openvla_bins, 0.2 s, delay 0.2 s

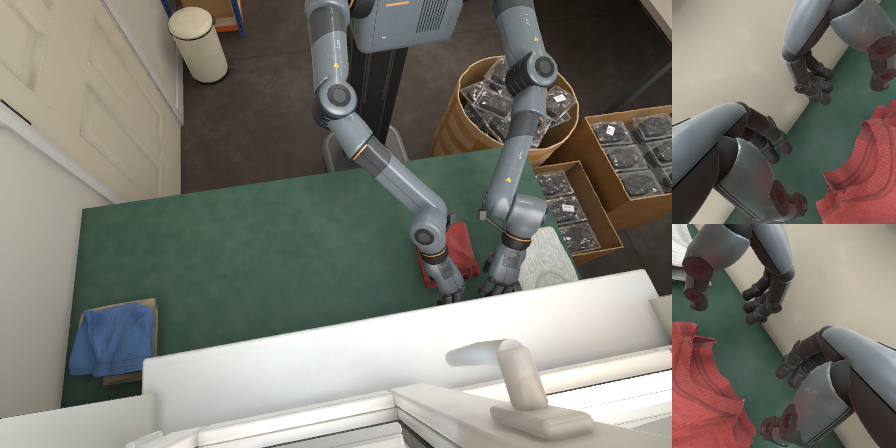R 279 165 912, -1 46 89, 58 72 -37, 45, tips 17 16 124, 26 77 125, 6 77 125, -15 77 121. L 401 149 917, 1 47 88, 25 -86 45, 45, tips 17 -16 123, 26 -77 124, 6 -77 124, -15 -77 121. Base. Camera 974, 1 -38 -93

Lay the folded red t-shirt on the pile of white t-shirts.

126 117 116 128 128 128 119 128 128 128 128 128 128 128 128 128 128 128 128 128 116 116 128 128 128 119 128 128 128 128 128 128 128 128 128 128 128 128 128 128 128
